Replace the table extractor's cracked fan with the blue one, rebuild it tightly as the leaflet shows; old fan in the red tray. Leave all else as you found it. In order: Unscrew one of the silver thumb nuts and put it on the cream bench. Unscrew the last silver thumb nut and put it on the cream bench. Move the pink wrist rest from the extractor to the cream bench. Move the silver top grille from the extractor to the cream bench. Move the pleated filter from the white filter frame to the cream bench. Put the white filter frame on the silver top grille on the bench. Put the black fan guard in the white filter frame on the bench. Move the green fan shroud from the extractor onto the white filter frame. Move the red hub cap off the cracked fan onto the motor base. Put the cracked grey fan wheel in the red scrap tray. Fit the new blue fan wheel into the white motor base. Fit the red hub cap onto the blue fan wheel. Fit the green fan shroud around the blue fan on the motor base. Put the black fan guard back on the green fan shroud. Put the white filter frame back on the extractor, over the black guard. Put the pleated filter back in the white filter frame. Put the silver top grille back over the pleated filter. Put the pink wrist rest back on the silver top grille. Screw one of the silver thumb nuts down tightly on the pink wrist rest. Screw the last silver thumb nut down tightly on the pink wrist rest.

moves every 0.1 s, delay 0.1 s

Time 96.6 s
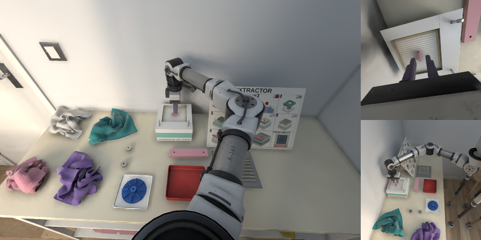C545 R495637408500600500499500400025e542572330 E502546

R500505502
hold
hold
R499504500
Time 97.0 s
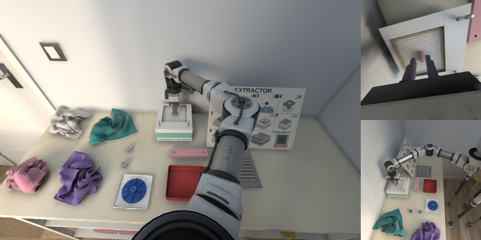C545 R494639409500600500498500400025e540574331 E502546

R498508500
R498513500
R499514500
R500510500
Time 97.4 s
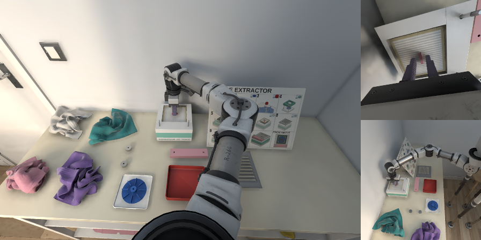C545 R494643409500600500498501400025e540576331 E502546

hold
hold
R500500500500500500475
hold
hold
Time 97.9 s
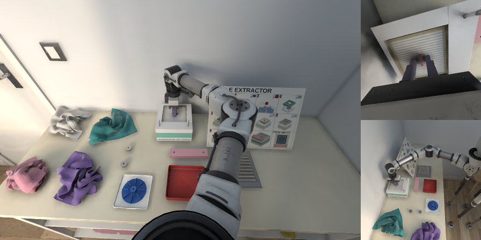C545 R494644409500600501498501400025e540576331 E502546

hold
hold
hold
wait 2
R500485500
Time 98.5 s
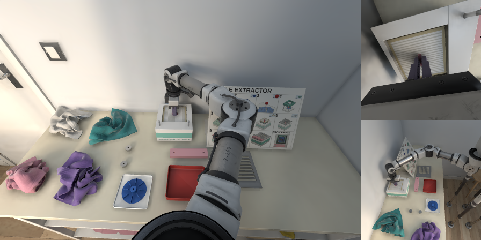C545 R494644409500600501498501400007e540576331 E502546

R500471499
R498461495
R495462489500501500500
R489465479500502500500
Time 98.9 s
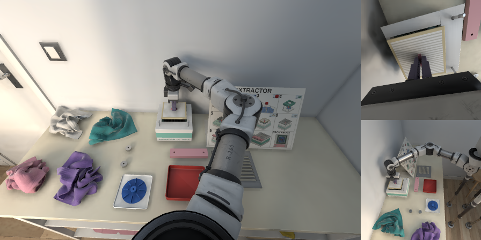C545 R493633408500600501498501400007e541571331 E502546

R483469469500502500500
R479476460500502500500
R477483455499502500500
R475492453499502500500e512495492
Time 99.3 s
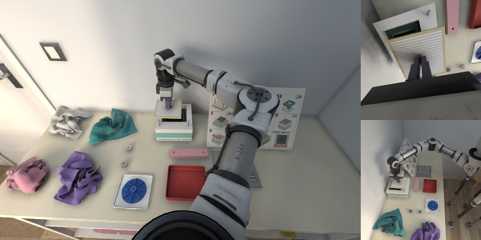C545 R486621394500600502495502400007e546563327 E502546

R474499452
R475507453499502500500
R476515454499502500500
R479525459499502501500
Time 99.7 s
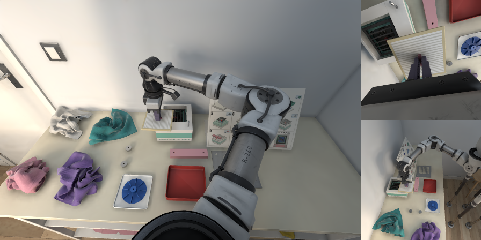C545 R476622375501600501493501400007e550562325 E502546

R481533465499502501500
R485541473
R489548480500502500500
R493552487
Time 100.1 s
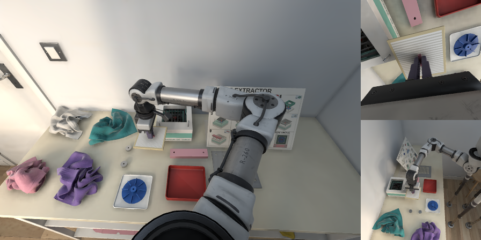C545 R469637362500600501490501400007e550567325 E502546

R495552491500501501500
R497548495500501501500
R498542498
R499530499
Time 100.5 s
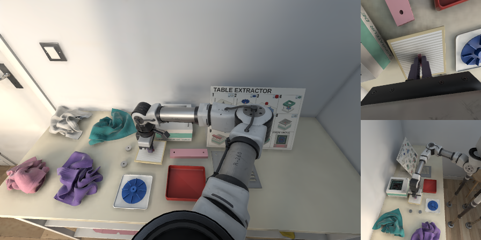C545 R467657359500600501488501401007e549577326 E502546

R500518499500500500513
R500508500
hold
hold
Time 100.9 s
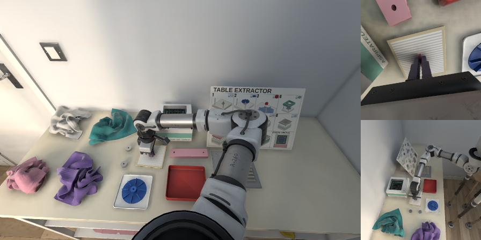C545 R467664359500600501488501401008e548582327 E502546

R500500500
hold
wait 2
R500489500
R501477501
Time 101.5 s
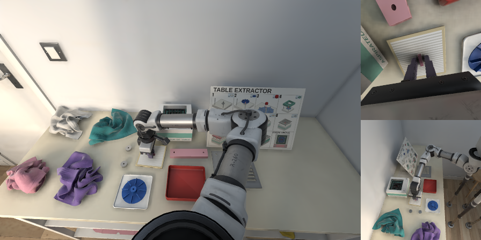C545 R467664359500600501488501401020e548581327 E502546

R506463506500499500500
R511454511500498500540
R516449517500497500540e511477492
R519450521500497500540
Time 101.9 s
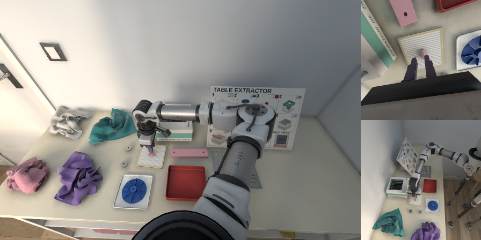C545 R469651361500600501489501401020e550574326 E502546

R524454525500497499540
R527459528500497499540
R528474529499497500535
R528489529
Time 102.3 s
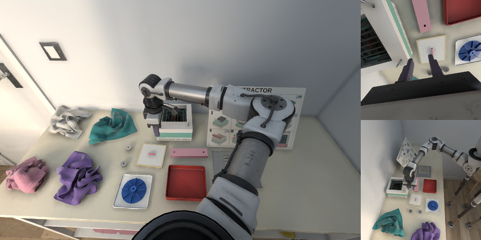C545 R478631371500600501494501400045e554565322 E502546

R529508530500498500500
R529521530501497500500
R522527524
R514523515
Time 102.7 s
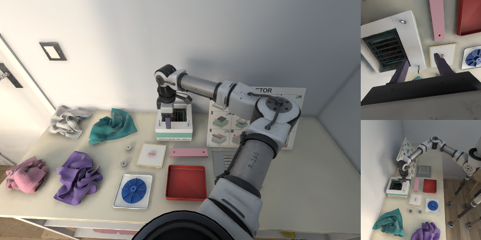C545 R491633384500600500498500400066e556568321 E502546

R505514506
R502505502
hold
hold
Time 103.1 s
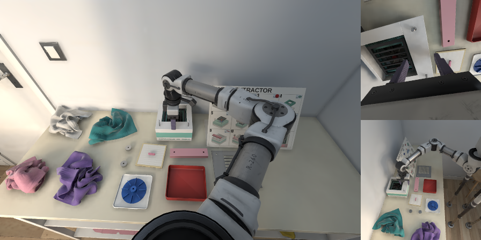C545 R494638386500600501498501400066e556570321 E502546

R500504500500500499500
R500510500
R500518500
R500521500
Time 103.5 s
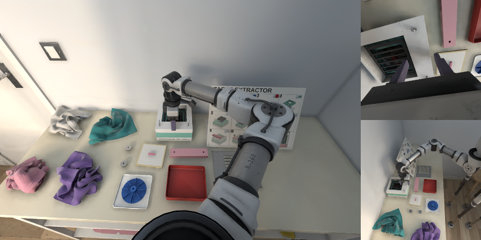C545 R494640387501600501498501400066e556571322 E502546

R500516500
hold
hold
R500499500500500500474
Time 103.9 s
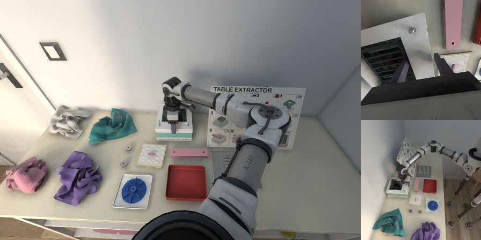C545 R494646387501600501498501400066e555574322 E502546

R500500500
hold
hold
hold
hold
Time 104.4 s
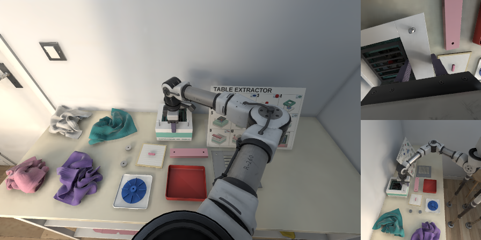C545 R494645387501600501498501400050e555574322 E502546

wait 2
R500490500
R500479500
R500469501
R500466500
R501466500
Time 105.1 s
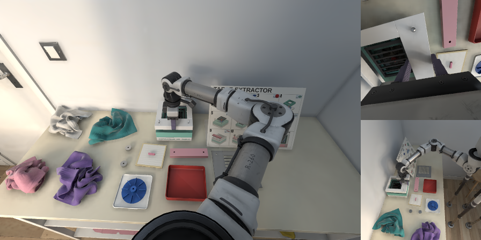C545 R494638387501600500498500400050e555570322 E502546

R500467499500501500500
R498470493500505500500
R496473483500509500500
R494478467500513500500
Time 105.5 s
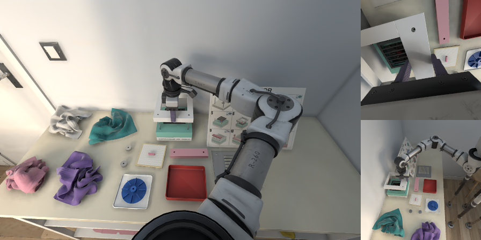C545 R493625385500600500496500400050e556563320 E502546

R492483453500517500500
R493490445500519500500e519489480
R495497442499521500500
R500505442499523500500
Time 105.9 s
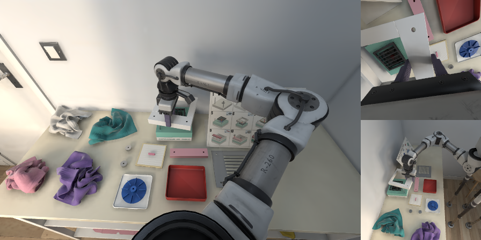C545 R490618369501600501474501404050e562557314 E502546

R505511443499525500500
R513517447499527500500
R520521454500529500500
R528524463500530499500
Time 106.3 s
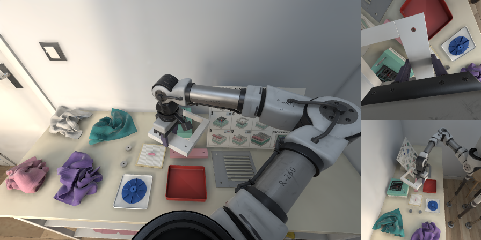C545 R493624344501600500438501421050e573555300 E502546

R534525472500529499500
R541526482499528500500
R546526490500527500500
R549526499500526500500e519513460
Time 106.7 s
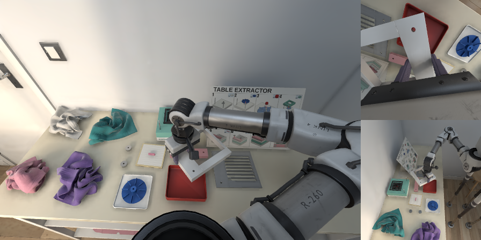C545 R506633334501600500414501448050e581556288 E502546

R550526504500525499500e514514467
R550526510500523499500e511514472
R549526513500521499500
R548528515500517499500
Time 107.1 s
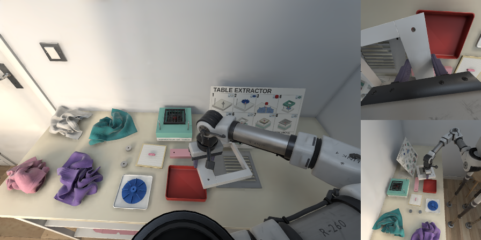C545 R529645335501600499401501485050e588564271 E502546

R544529516501514499500
R533528513501508499500
R520523509
R508514504
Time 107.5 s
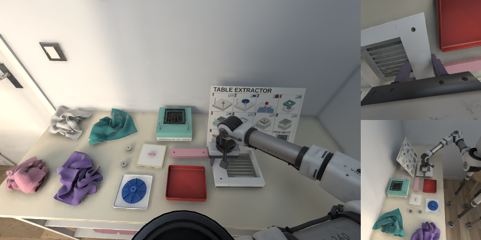C545 R545657341501600499400501502050e589570269 E502546

hold
R500500500500500500500
hold
R500500501
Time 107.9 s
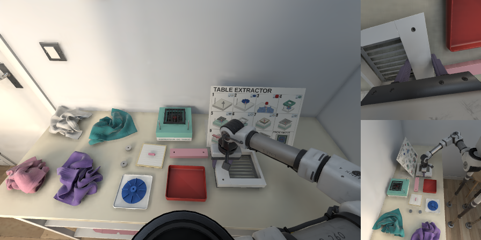C545 R547659341502600500400502502050e589570269 E502546

R499506502
R498512502500499500512
R499510502
R500504501500500500500
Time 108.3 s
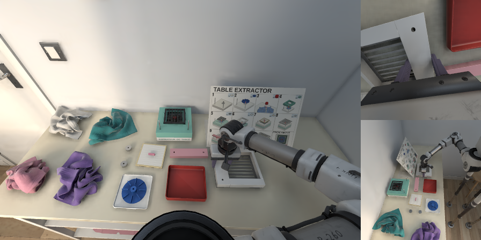C545 R546662342501600499400501502050e589572270 E502546

hold
hold
hold
hold
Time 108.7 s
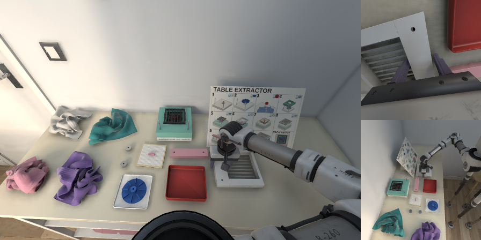C545 R546663342501600499400501502062e589573270 E502546

hold
hold
R500494500
R500487500
R501481500
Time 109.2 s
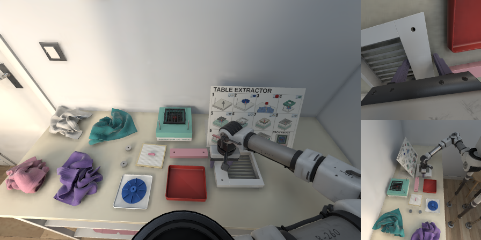C545 R546662342501600499400501502062e589572270 E502546

R500477501500498500500
R496472505500485500500
R491468512499470500500
R483467522499457501500
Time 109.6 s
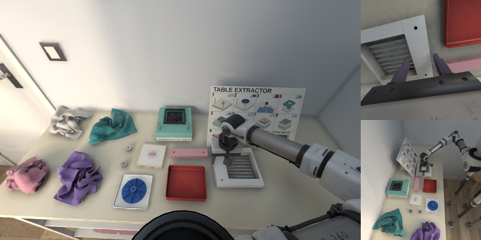C545 R546653343502600500400502494062e589567269 E502546

R477468531500451501500
R472472536500448501500e487497538
R471475538500447500510
R470478540500447501500
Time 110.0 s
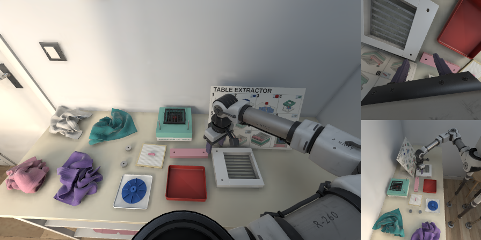C545 R537640354501600499424500435062e585562281 E502546

R469479540500447501500
R469481541500447501500
R468483541501447501500
R468486542501447501500
